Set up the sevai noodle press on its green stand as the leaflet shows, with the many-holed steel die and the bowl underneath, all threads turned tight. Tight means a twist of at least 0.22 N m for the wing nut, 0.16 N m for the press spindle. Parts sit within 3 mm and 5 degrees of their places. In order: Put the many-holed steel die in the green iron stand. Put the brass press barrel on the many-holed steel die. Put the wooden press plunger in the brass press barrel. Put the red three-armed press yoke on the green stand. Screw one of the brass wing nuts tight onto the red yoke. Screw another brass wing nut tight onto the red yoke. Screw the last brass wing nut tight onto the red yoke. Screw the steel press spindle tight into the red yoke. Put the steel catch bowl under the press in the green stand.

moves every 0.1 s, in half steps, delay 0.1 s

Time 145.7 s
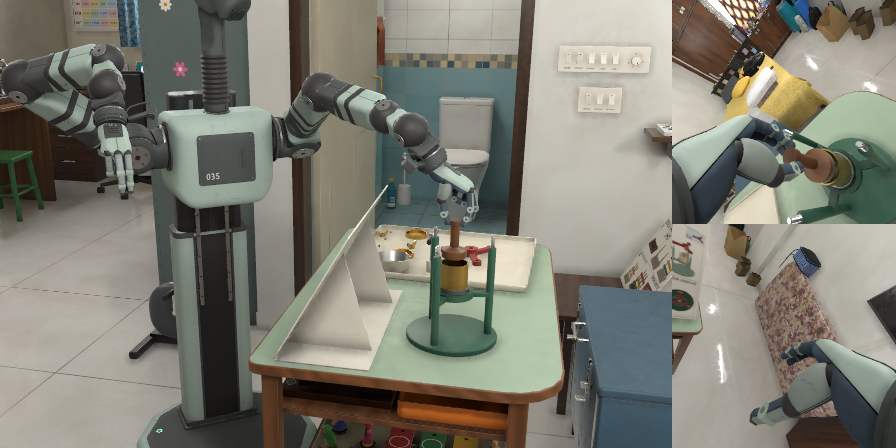C517 R397585599500600500532500405074t513496605i520583605m505583605r492534555e331541653 L560605608500600500401500514017t513476604i520447605m505446605r491464547e491549672

L503504507497500501500
L504506505496500502500
L502508504496500502500
L502508504
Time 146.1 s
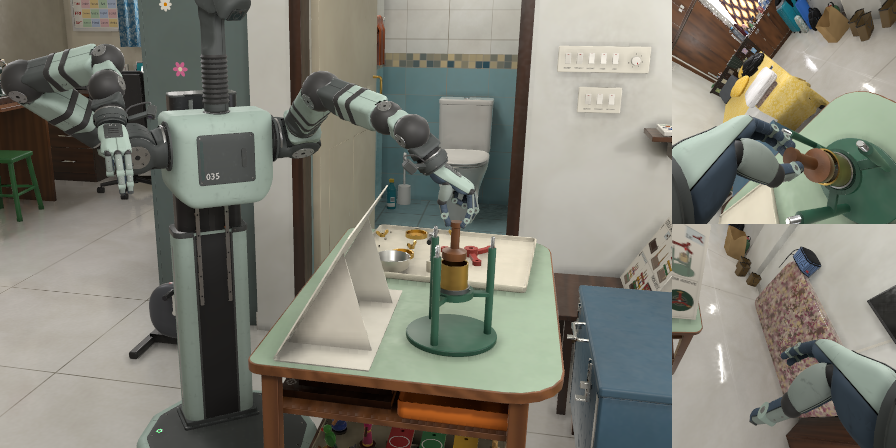C517 R397585599500600500532500405074t513496605i520583605m505583605r492534555e331541653 L561606608499600499401499514017t513476604i520447605m505446605r491464547e491548672

L501508503
L501508503t500484495
L499508504
L499508504
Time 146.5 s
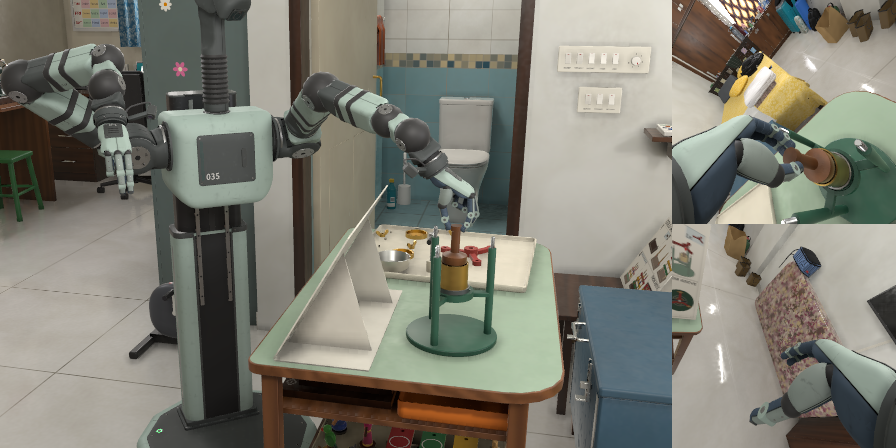C517 R397585599500600500532500405074t513496605i520583605m505583605r492534555e331541653 L561608608499600498401499514017t512476604i520447605m505446605r491464547e491549672

L501508503
L501508503
hold
hold
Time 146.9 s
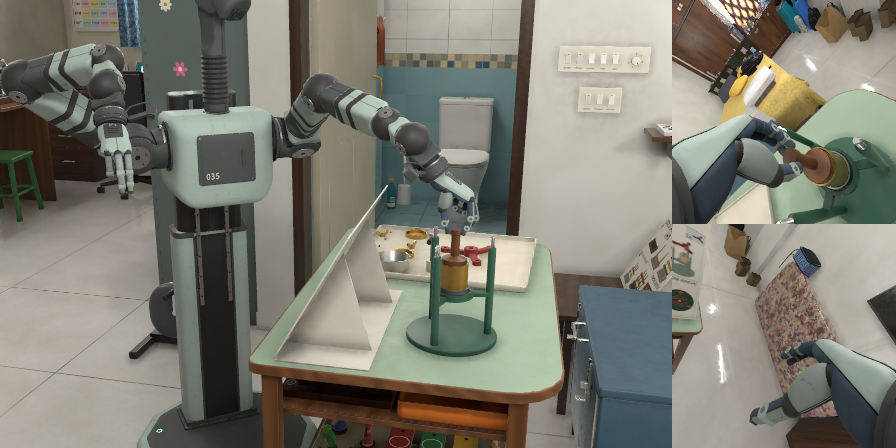C517 R397585599500600500532500405074t513496605i520583605m505583605r492534555e331541653 L561610608499600498401499514017t512476604i520447605m505446605r491464547e491550672

hold
L501510503
L501524503
L501536503
